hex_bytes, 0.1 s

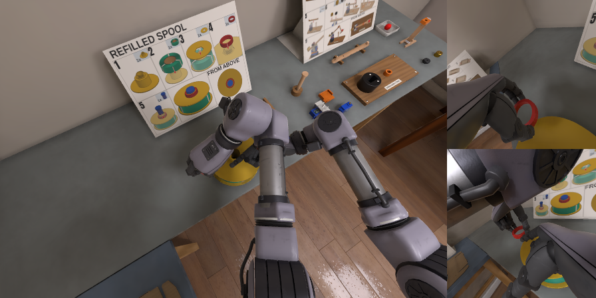R 71 532 155, -47 54 -69, -80 7 60, 71, tips 15 -12 123, 26 104 125, 5 43 74, -11 40 66, -27 38 60. L -54 541 191, 0 100 0, 88 1 48, 52, tips 15 -13 124, 23 -79 125, 5 -81 125, -12 -43 56, -28 -40 51. Base. Camera 646, -1 92 40, 100 1 0

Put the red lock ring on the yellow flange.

80080080080080080041E8008008008008008008008008008008008008008008008008008008008008009D28008008008008008008008008008008008008008008007CD8CA75A
